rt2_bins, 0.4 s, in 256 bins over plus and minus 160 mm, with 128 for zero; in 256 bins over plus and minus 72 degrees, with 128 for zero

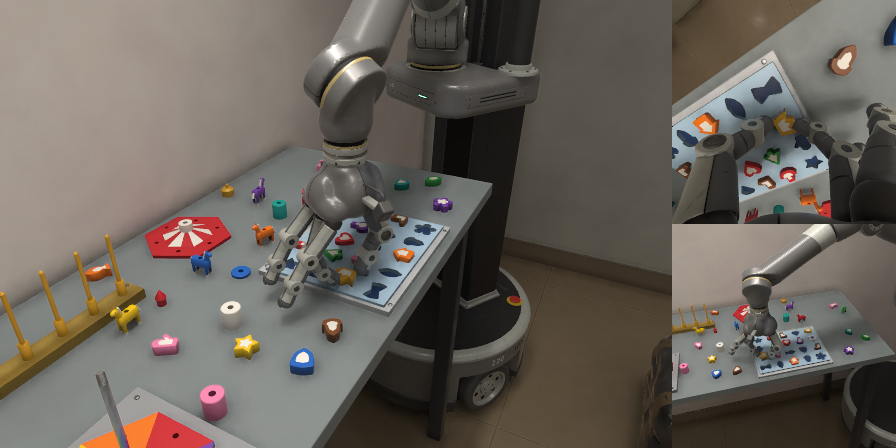R 592 476 837, 0 0 -100, 100 -1 0, 26, tips 0 -27 176, 30 111 167, 0 23 178, -30 110 168. Base. Camera 910 1042 1278, -41 -77 -49, -88 48 -2

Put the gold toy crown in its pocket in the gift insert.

0 132 142 137 132 125 123 187 128 119 128 128 131 125 128 137 128 128 131 126 128 128 128
